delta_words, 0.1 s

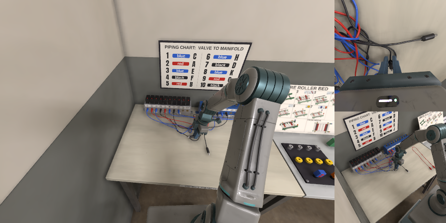R 172 676 538, -19 98 -2, 11 0 -99, 11. Base. Camera 706, 0 66 75, 100 0 0

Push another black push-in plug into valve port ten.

R right 4 up 1 near 6 tipnear 1 ccw 16 close 11 B500500500
